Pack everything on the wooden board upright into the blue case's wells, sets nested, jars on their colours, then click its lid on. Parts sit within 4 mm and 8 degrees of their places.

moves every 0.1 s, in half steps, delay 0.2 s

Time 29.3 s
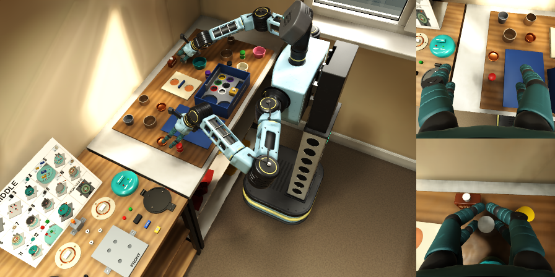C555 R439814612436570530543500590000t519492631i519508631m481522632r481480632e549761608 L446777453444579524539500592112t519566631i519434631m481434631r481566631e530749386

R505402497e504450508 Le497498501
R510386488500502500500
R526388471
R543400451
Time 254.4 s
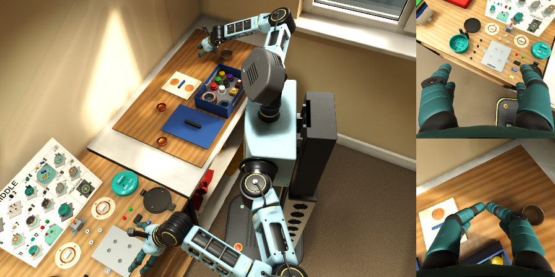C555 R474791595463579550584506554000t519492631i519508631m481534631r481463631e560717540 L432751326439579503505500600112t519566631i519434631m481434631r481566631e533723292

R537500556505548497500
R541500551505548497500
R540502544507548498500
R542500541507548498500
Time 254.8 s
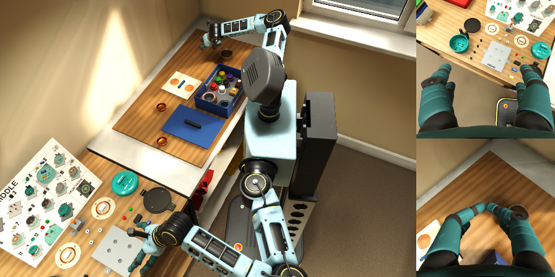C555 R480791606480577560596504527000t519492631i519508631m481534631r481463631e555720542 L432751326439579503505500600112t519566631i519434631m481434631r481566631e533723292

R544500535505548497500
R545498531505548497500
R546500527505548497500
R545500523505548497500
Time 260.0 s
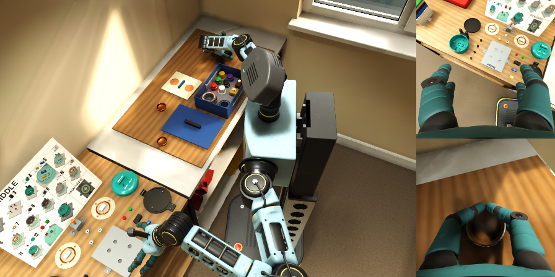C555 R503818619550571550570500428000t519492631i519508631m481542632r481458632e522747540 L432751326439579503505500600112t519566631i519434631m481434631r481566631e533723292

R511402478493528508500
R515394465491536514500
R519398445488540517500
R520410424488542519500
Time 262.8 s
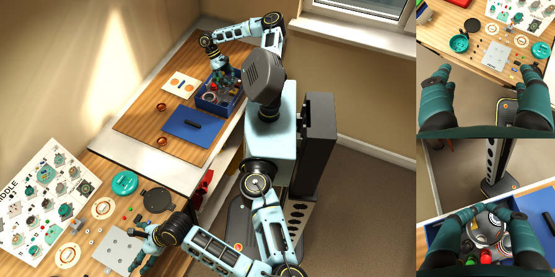C555 R502789531541578453424500435000t519492631i519508631m481542632r481458632e552723543 L432751326439579503505500600112t519566631i519434631m481434631r481566631e533723292

R490522459490528497500
R495528477494520498500
R499522491
hold
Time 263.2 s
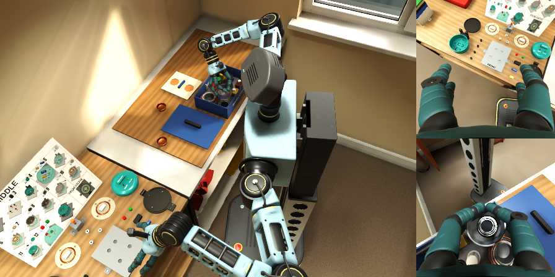C555 R498791521534571439412501452000t519492631i519508631m481542632r481458632e550724543 L432752326439579503505500600112t519566631i519434631m481434631r481566631e533723291

hold
hold
hold
hold
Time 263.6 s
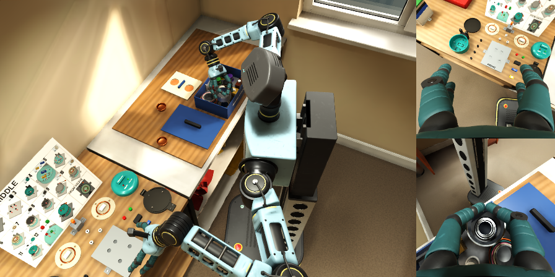C555 R498794519531571436410500456000t519492631i519508631m481542632r481458632e550725543 L432752326439579503505500600112t519566631i519434631m481434631r481566631e533723291

hold
R501506503494502498500
R502514507490502497500
R501520509489502496500
R502522507490500497500
R501520504
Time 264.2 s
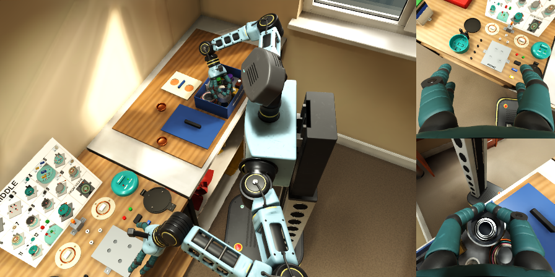C555 R498795520531568434410500457000t519492631i519508631m481542632r481458632e549725543 L432752326439579503505500600112t519566631i519434631m481434631r481566631e533723291

R501522503496500499500
R502536501
R503550499500500500500
R503552499
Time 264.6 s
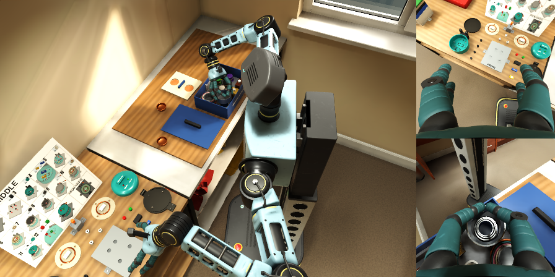C555 R498799521532565431410499457000t519492631i519508631m481542632r481458632e546728544 L432751326439579503505500600112t519566631i519434631m481434631r481566631e533723292

R502544501
R501534498
R501526496
R501520496
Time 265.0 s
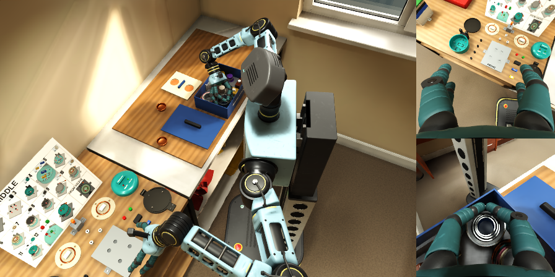C555 R498808521533564431410499457000t519492631i519508631m481542632r481458632e543731544 L432751326439579503505500600112t519566631i519434631m481434631r481566631e533723292

R503514499
R500508500
R499506502
R500506500502500501500
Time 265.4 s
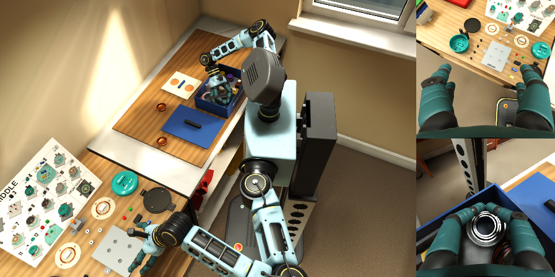C555 R498812521532565431410499457000t519492631i519508631m481542632r481458632e541732544 L432752326439579503505500600112t519566631i519434631m481434631r481566631e533723291

R503508499506500502500
R504512495511500506500
R506514494515500507500
R504510493513500506500
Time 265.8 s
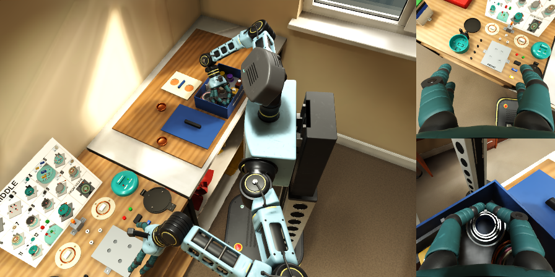C555 R498813521532566432410500457000t519492631i519508631m481542632r481458632e541733544 L432752326439579503505500600112t519566631i519434631m481434631r481566631e533723291

R503504497
hold
hold
Rm500504500r500496500
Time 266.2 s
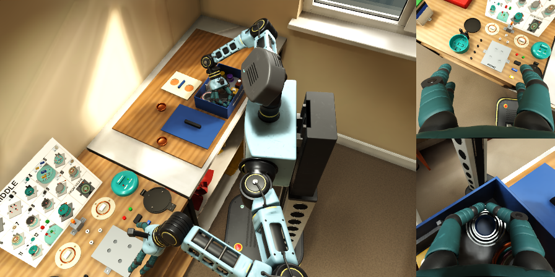C555 R498815520530571437410500457000t519492631i519508631m481542632r481458632e542731544 L432752326439579503505500600112t519566631i519434631m481434631r481566631e533723291

Rm500506500r500495500
Rm500507499r500493499
Rm500503500r500497500
Rm500500499r500500499
Rm500498500
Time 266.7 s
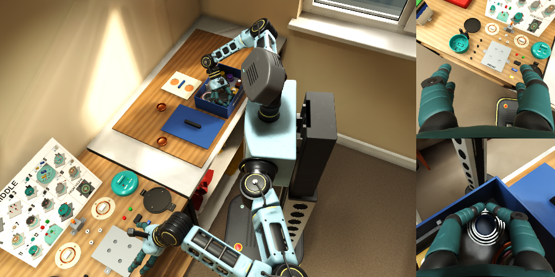C555 R498815520530571437410500457000t519492631i519508631m481547632r481454632e543731544 L432752326439579503505500600112t519566631i519434631m481434631r481566631e533723291

Rr500501500
Rm500499500
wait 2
R503472499
R503446499
R503420499
R500412500501496503500
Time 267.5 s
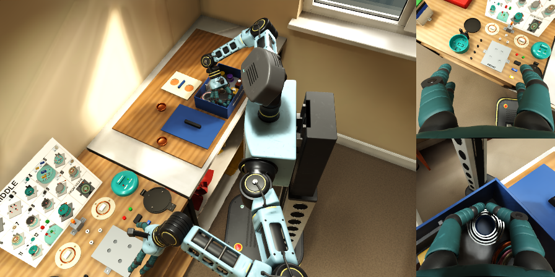C555 R498813520530571437410500457000t519492631i519508631m481546631r481454631e543731544 L432752326439579503505500600112t519566631i519434631m481434631r481566631e533723291

R495412503506486508500e530482497
R487420508510472514500
R475438519514464517500
R464458528515460517500
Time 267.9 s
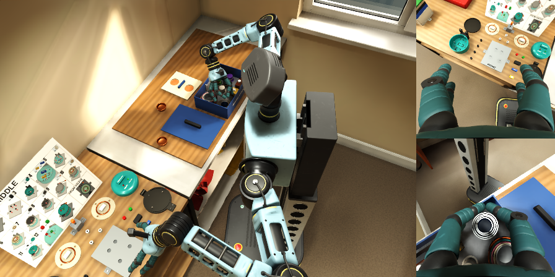C555 R497798520530574440412498453000t519492631i519508631m481546631r481454631e549726544 L432752326439579503505500600112t519566631i519434631m481434631r481566631e533723292

R454480532515460517500
R452494533515458517500
R454502534515458517500
R456504532514458517500
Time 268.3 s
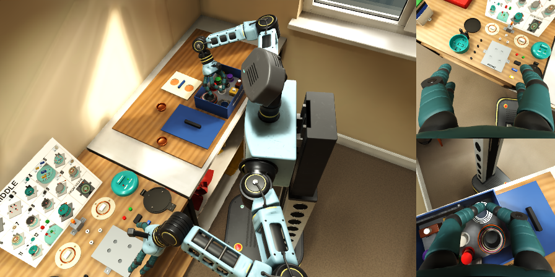C555 R491792525535582455426494433000t519492631i519508631m481546631r481454631e547727544 L432751326439579503505500600112t519566631i519434631m481434631r481566631e533723291

R459504531514460517500
R459506529513458519500
R461506530513458519500
R461506530513458519500
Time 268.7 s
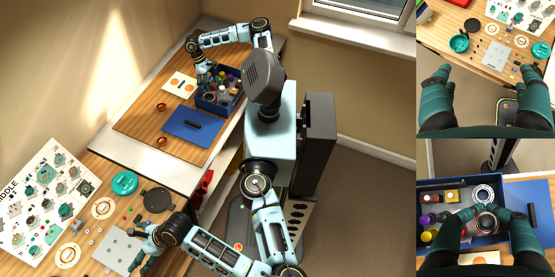C555 R483792532535589470446494416000t519492631i519508631m481546631r481454631e539730544 L432752326439579503505500600112t519566631i519434631m481434631r481566631e533723291

R464504528511458518500
R464506528511458518500
R464506528511458518500
R462506528511458518500
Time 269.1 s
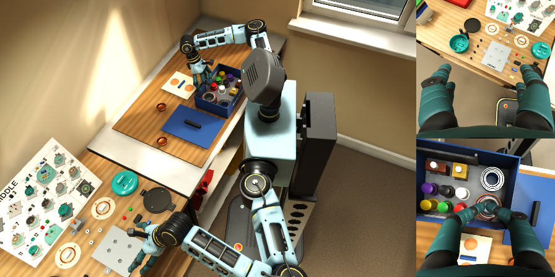C555 R476794537531594485469495405000t519492631i519508631m481546631r481454631e535732544 L432752326439579503505500600112t519566631i519434631m481434631r481566631e533723292

R462504528509456518500
R463504530508456515500
R463504530508456515500
R463506530506456514500
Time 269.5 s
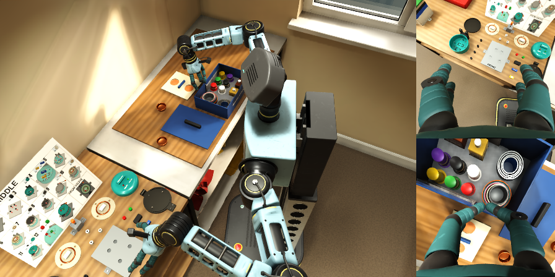C555 R469795542524597496492498400000t519492631i519508631m481546631r481454631e532733544 L432752326439579503505500600112t519566631i519434631m481434631r481566631e533723292

R461506530506456514500
R461506532504456514500
R460506533504456514500
R459506535502454513500
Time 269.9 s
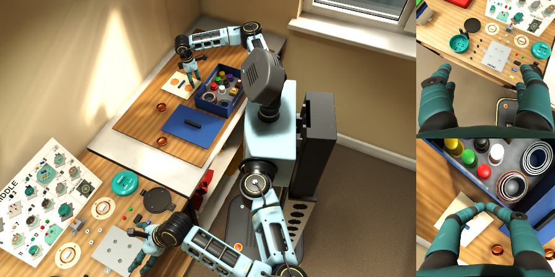C555 R461796548515599506522503403000t519492631i519508631m481546631r481454631e530734544 L432752326439579503505500600112t519566631i519434631m481434631r481566631e533723292

R457508535501454511500
R455508536499454508500
R452508537499454508500e466504494
R452510539498454508500
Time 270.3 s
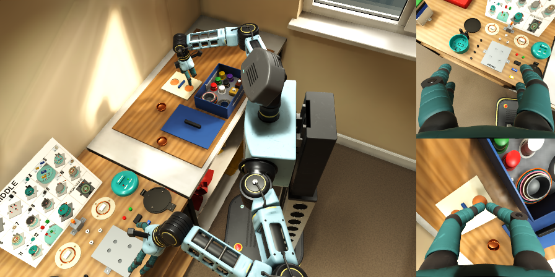C555 R453798555506599509548505412000t519492631i519508631m481546631r481454631e527735543 L432751326439579503505500600112t519566631i519434631m481434631r481566631e533723292

R452518537494454505500
R457530537493456502500
R466540527491458501500
R477546520489464501500
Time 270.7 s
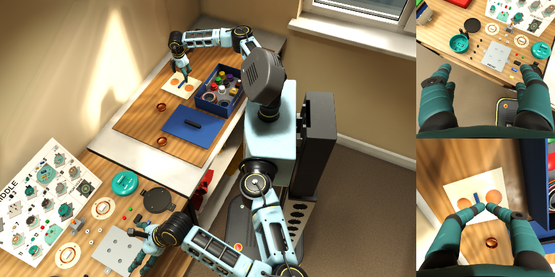C555 R445800561500600507570505429000t519492631i519508631m481546631r481454631e520736542 L432752326439579503505500600112t519566631i519434631m481434631r481566631e533723292

R489540509492472499500
R496530505494482498500
R502516501
R503506499498496499500
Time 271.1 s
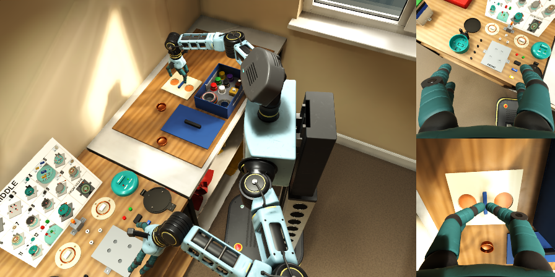C555 R440808565500600501584501445000t519492631i519508631m481546631r481454631e512740539 L432752326439579503505500600112t519566631i519434631m481434631r481566631e534723292

hold
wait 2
Rt500496499i500503500m500494500r500506500
Rm500493500r500507500
Rt500495499m500493500r500507500
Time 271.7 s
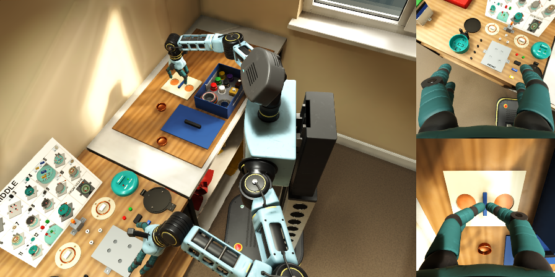C555 R440809565501600500585499448000t519492631i519508631m481546631r481454631e511741538 L432751326439579503505500600112t519566631i519434631m481434631r481566631e534723292

Rt500493501i500503500m500493500r500507500
Rt500494501m500493500r500507500
Ri500503500m500494500r500506500
Ri500503500m500494500r500506500
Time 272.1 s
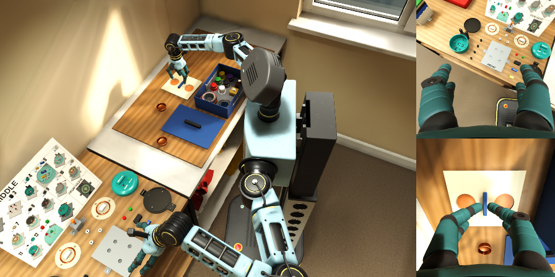C555 R440809565501600500585500448009t519486630i519511631m481538631r481461631e511741538 L432752326439579503505500600112t519566631i519434631m481434631r481566631e533723292

Ri500503500m500495500r500505500
Ri500504500m500495500r500505500
Ri500504500m500495500r500505500
Rm500495500r500505500
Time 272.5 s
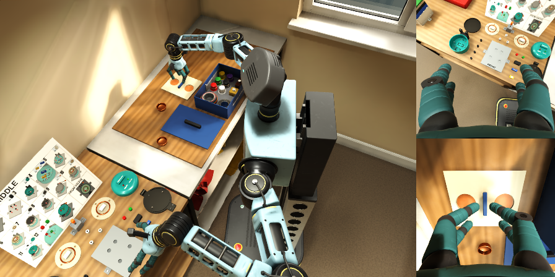C555 R440809565501600500585500448016t519482631i519514631m481532631r481468631e511741538 L432752326439579503505500600112t519566631i519434631m481434631r481566631e533723292

Rm500495500r500505500
Rm500495500r500505500
R502502501m500492500r500508500
R501520503
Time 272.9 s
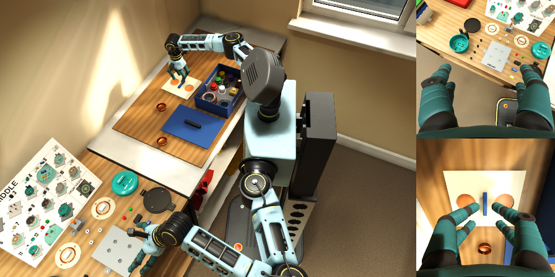C555 R440809565501600500585500448019t519482631i519518631m481526632r481474632e511741538 L432752326439579503505500600112t519566631i519434631m481434631r481566631e533723292

R503538503500502500500
R503550503
R501550503501502503500
R502542501
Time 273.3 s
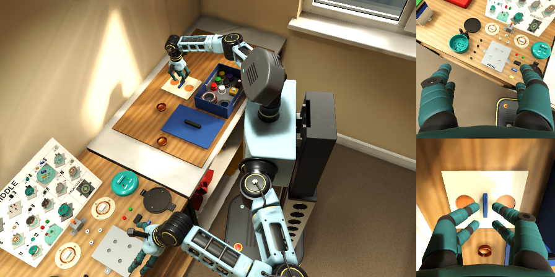C555 R440812565501600500585499447020t519482631i519518631m481519631r481481631e510742537 L432752326439579503505500600112t519566631i519434631m481434631r481566631e534723292

R502530501
R502518501
hold
hold
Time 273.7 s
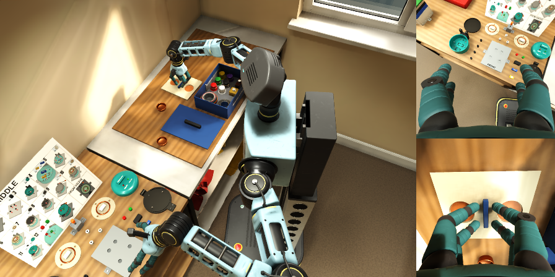C555 R440820565500600500585500447020t519482631i519518631m481518631r481481631e508745536 L432752326439579503505500600112t519566631i519434631m481434631r481566631e534723292

Rm500500499
hold
Rt500505500i500495500m500495500r500506500
R503500499m500496500
Rt500505500i500495500m500496500r500506500
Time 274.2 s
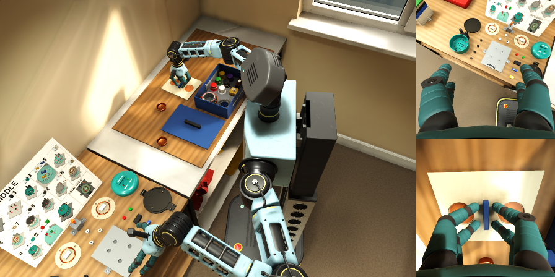C555 R440821566500600500585500447020t519482631i519518631m481518631r481482631e508746535 L432752326439579503505500600112t519566631i519434631m481434631r481566631e533723292

Rt500505500i500495500m500495500r500506500
Rt500505500i500495500r500506500
Rt500503500i500497500m500496500r500506500
Rt500506498i500492497m500493497r500508497
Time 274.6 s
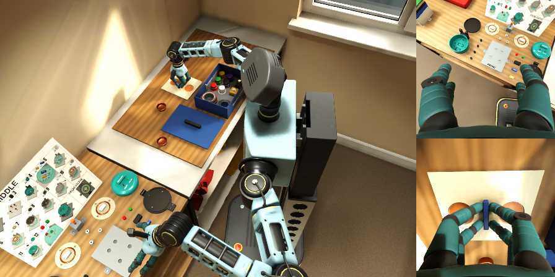C555 R440821565499600500585501447008t519489631i519513631m481513631r481488632e508745535 L432752326439579503505500600112t519566631i519434631m481434631r481566631e533723292

Rt500516492i500476487m500477488r500524487
Rt500525484i500463474m500464475r500536474
Rt500527482i500461470m500461471r500538470
R503494499t500526483
R503464499i500462471r500537471
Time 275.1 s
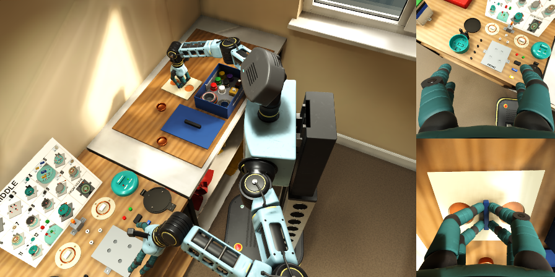C555 R440821565500600500585500447003t519491630i519511631m481511631r481491631e508746535 L432752326439579503505500600112t519566631i519434631m481434631r481566631e533723292

R506430500500498500500
R520396498
R543384497
R575392496500496500500
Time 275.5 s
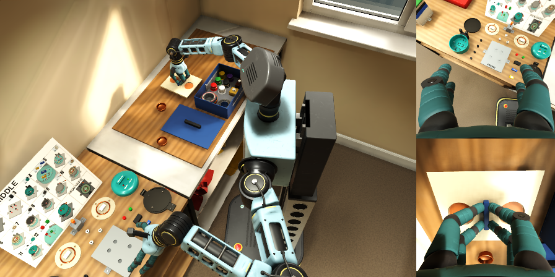C555 R441814565500600500585500447003t519491630i519511631m481511631r481492631e510744537 L432752326439579503505500600112t519566631i519434631m481434631r481566631e534723292

R602414495
R623440495498496499500
R635460492498496499500
R639470492
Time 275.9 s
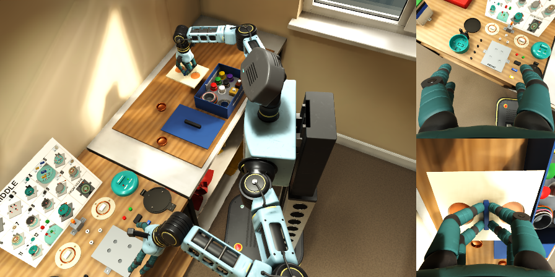C555 R453797565499600501586501449003t519491630i519511631m481511631r481492631e525735543 L432751326439579503505500600112t519566631i519434631m481434631r481566631e534723292

R639474492499496497500e626448487
R637478491497496497500e619450475
R631486491496496499500
R609510493
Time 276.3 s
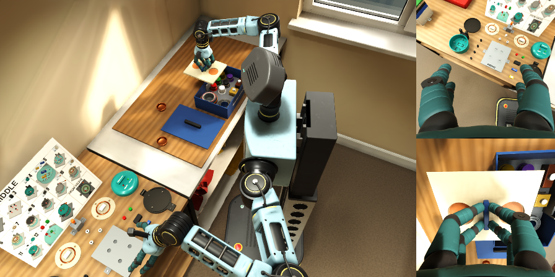C555 R477792564499600502587502451003t519492630i519511631m481511631r481492631e548725544 L432751326439579503505500600112t519566631i519434631m481434631r481566631e533723292

R582534494498498499500
R547546496
R523544499
R508528501
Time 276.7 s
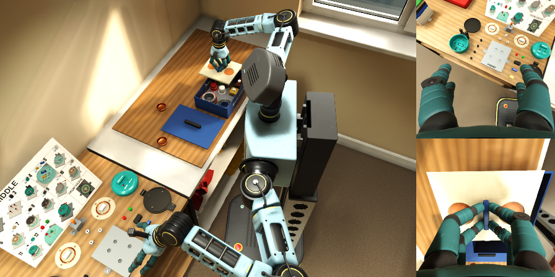C555 R495794563499600500588501452003t519492630i519511631m481511631r481492631e564718538 L432751326439579503505500600112t519566631i519434631m481434631r481566631e533723291

hold
hold
hold
hold
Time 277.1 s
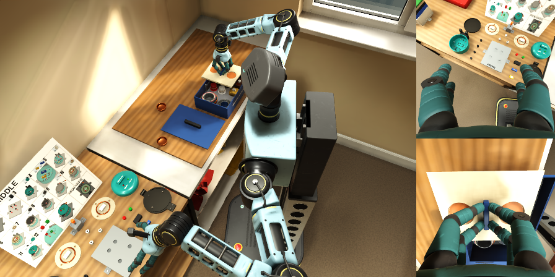C555 R496799563500600500588500452003t519492630i519511631m481511631r481492631e564718538 L432751326439579503505500600112t519566631i519434631m481434631r481566631e533723291

hold
Rt500525485m500462471
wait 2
R511500487
R519500474501498503500
R525500468
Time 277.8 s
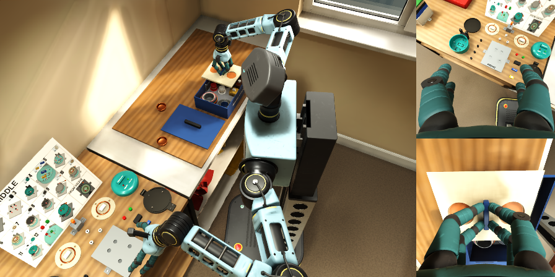C555 R496799563500600500588500452003t519491630i519511631m481511630r481492631e564718538 L432751326439579503505500600112t519566631i519434631m481434631r481566631e533723291

R524498472
R517500478502500501500
R511500485
R507500490
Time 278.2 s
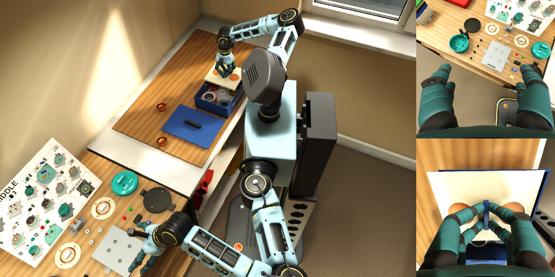C555 R500799558498600501588502453003t519491630i519511631m481511630r481492631e568716536 L432751326439579503505500600112t519566631i519434631m481434631r481566631e533723291

R504500493499500502500
R504504495
R503506497
R505506497
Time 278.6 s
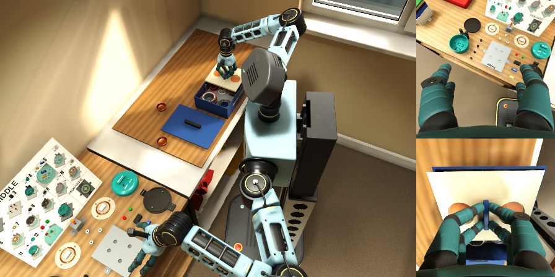C555 R501800557498600501588503453003t519491630i519511631m481511630r481492631e569715535 L432751326439579503505500600112t519566631i519434631m481434631r481566631e533723291

R507506498
R507506498
R504508499499500497500
R501512503e494514506
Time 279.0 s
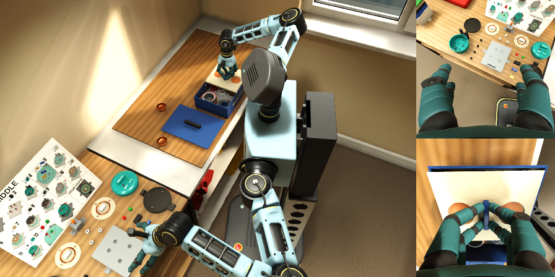C555 R502801556498600501588503453003t519491630i519511631m481511630r481492631e570714535 L432751326439579503505500600112t519566631i519434631m481434631r481566631e533723291

R501514504497500495500e489514509
R501514504
R501514503499500496500
R500512500
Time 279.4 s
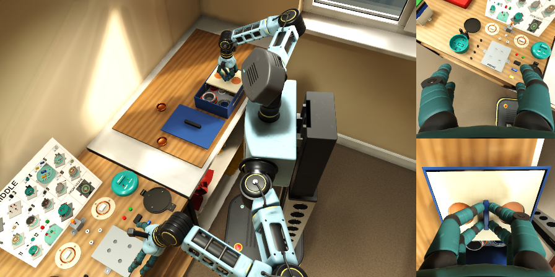C555 R502803557500600500588500453003t519491630i519511631m481511630r481492631e569716536 L432751326439579503505500600112t519566631i519434631m481434631r481566631e533723291

R501514498
R501512498
R501510498
R501506498
